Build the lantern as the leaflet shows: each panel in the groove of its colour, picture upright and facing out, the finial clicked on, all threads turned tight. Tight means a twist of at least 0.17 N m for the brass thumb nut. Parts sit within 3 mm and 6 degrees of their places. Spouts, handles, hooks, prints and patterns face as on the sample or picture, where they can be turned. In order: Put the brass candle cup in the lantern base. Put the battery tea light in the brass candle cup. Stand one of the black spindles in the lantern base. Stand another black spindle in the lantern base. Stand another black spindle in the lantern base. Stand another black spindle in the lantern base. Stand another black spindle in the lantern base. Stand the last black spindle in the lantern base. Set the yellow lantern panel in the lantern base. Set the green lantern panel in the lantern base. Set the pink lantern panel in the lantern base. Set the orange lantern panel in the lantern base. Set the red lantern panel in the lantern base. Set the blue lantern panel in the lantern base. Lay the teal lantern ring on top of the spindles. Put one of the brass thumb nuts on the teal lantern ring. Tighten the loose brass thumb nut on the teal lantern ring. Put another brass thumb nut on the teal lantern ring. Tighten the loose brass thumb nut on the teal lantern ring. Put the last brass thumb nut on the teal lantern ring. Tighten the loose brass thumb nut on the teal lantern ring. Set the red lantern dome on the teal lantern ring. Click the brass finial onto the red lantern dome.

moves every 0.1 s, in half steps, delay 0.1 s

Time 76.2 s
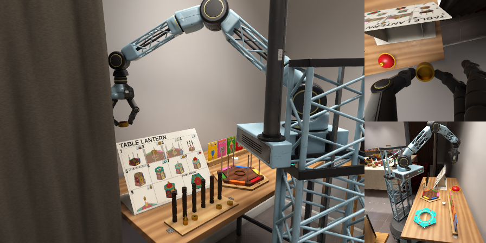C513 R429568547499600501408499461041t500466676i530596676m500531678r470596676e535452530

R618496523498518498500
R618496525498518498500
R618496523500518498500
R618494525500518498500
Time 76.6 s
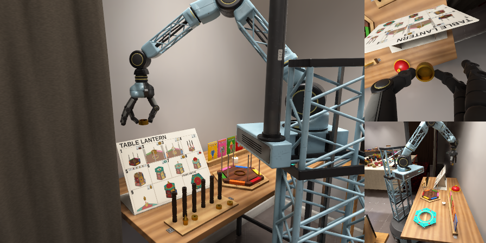C513 R452567552499600500404499473041t500466676i530596676m500531678r470596676e550439529

R617496527500518498500
R615496531500518500500
R613496533498518498500
R612494537498518498500
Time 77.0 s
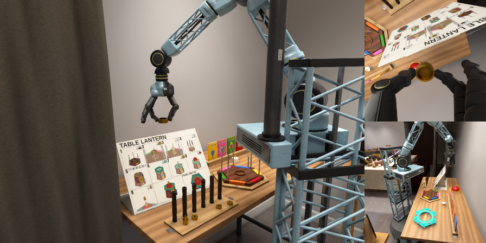C513 R476567558499600500401499485041t500466676i530596676m500531678r470596676e566430526

R612496541500520498500
R611496547500520498500
R611496549500518498500
R606496552500518500500
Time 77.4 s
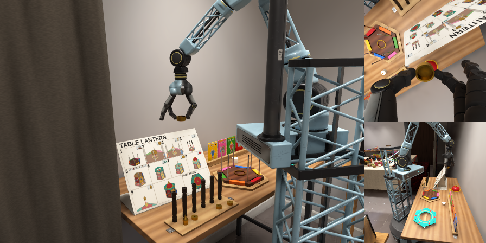C513 R498566566500600500400500498041t500466676i530596676m500531678r470596676e579424524

R604496554500518498500
R603494558500518498500
R601496561500518498500
R600496565500518500500
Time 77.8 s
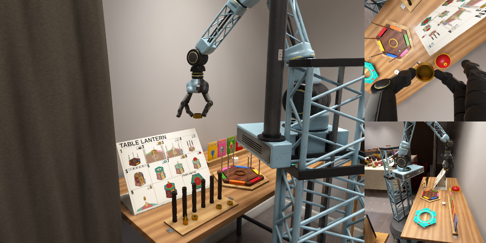C513 R519565577500600500401500511041t500466676i530596676m500531678r470596676e589421522

R600496565500518498500
R600496567500518498500
R599496565500518498500
R599498565500518500500
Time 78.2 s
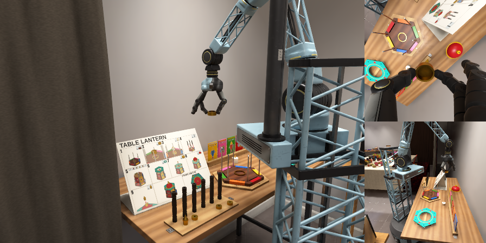C513 R539565590500600500403500523041t500466676i530596676m500531678r470596676e595420522

R599498565500518498500
R599508565500518498500
R595526563500518498500e504508535
R582552553500516500500e494514550
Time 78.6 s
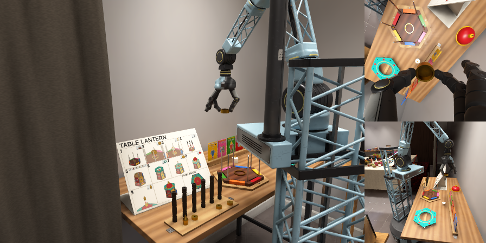C513 R559565603500600500406500535041t500466676i530596676m500531678r470596676e599420526

R563576542502512500500
R541596527502506498500
R522602515
R508590503
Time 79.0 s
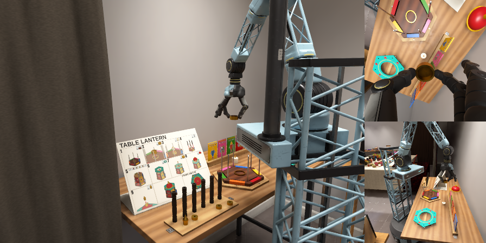C513 R572579612499600500410500543041t500466676i530596676m500531678r470596676e597424538

R500566500
R498538498502502500500
R500516498
hold
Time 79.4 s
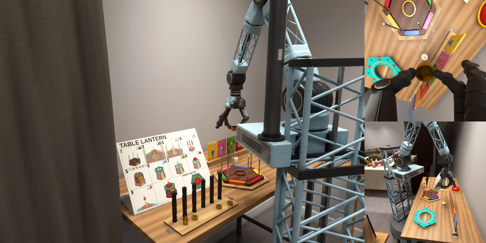C513 R573593613500600500410500544041t500466676i530596676m500531678r470596676e594430549

R500498500
hold
hold
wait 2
B497500501
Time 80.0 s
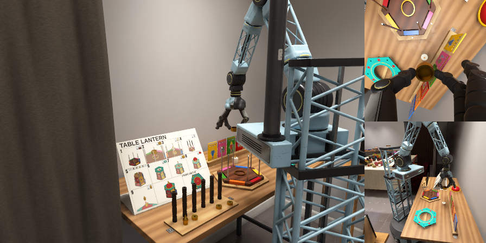C513 R573594613500600500410500544041t500466676i530596676m500531678r470596676e594430549

B486500504
B471500509
B456499513
B446499517
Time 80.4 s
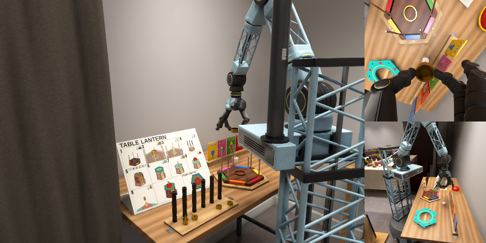C513 R573594605500600500410500543041t500466676i530596676m500531678r470596676e594430544

B439499518
B435499518
B436499519
B442499517
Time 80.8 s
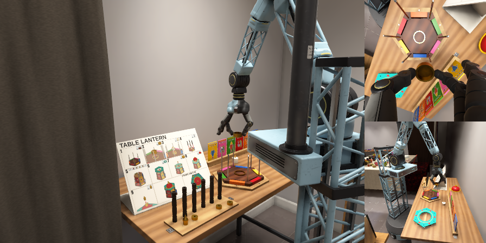C513 R571594579500600500408500538041t500466676i530596676m500531678r470596676e595430520

B453499514
B466500510
B481500505
hold
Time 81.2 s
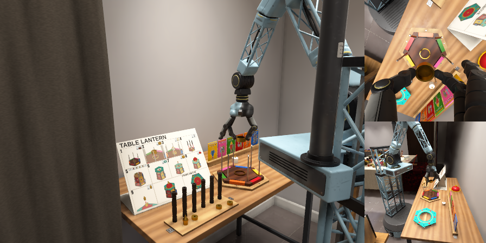C513 R570593559500600501406500535041t500466676i530596676m500531678r470596676e597430499

hold
hold
hold
hold
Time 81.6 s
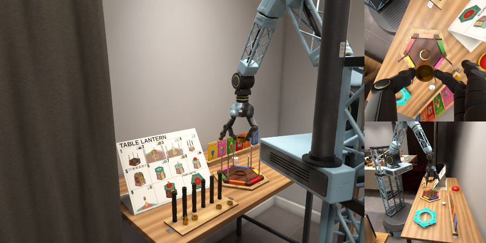C513 R570594559500600500406500535041t500466676i530596676m500531678r470596676e597430497

hold
R500514500
R498528498
R498548500
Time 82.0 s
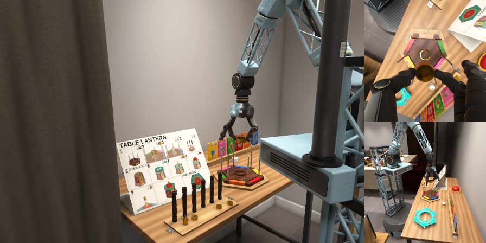C513 R570595559500600500406500535041t500466676i530596676m500531678r470596676e597430498

R498556500
R500562500
R500560500
R500560498
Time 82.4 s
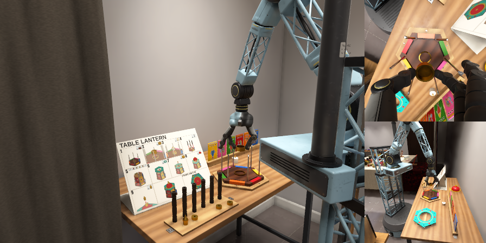C513 R570607559500600500406500535041t500466676i530596676m500531678r470596676e593436506

R500560498
R500560500
R500560500
R500560500
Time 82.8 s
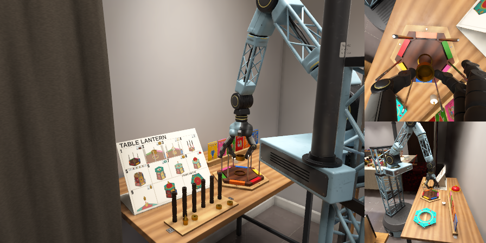C513 R570619559500600500406500535041t500466676i530596676m500531678r470596676e589443515

R500560500
R500550500
R500538500
R500520500
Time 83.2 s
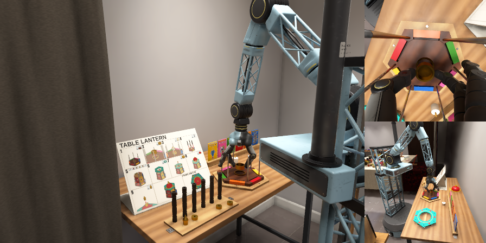C513 R570630559500600500406500535041t500466676i530596676m500531678r470596676e586451523

hold
hold
hold
hold
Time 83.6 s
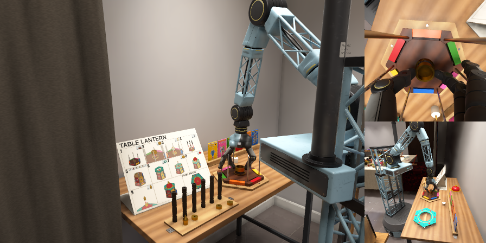C513 R570632559500600500406500535041t500466676i530596676m500531678r470596676e585453525

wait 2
R502508500
R502518500
R502516500
R500506500
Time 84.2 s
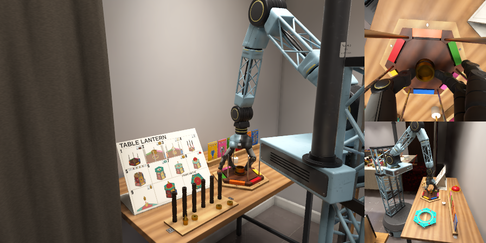C513 R570634559500600500406500535041t500466676i530596676m500531678r470596676e585454526

hold
hold
hold
hold
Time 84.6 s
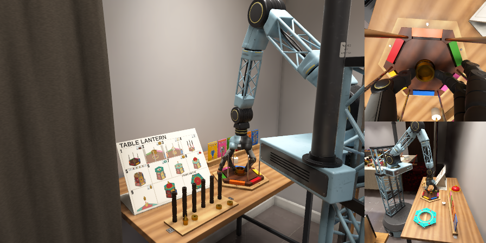C513 R570635559500600500406500535041t500466676i530596676m500531678r470596676e584455527

R500500500
R500504500
R500510500
R500512500
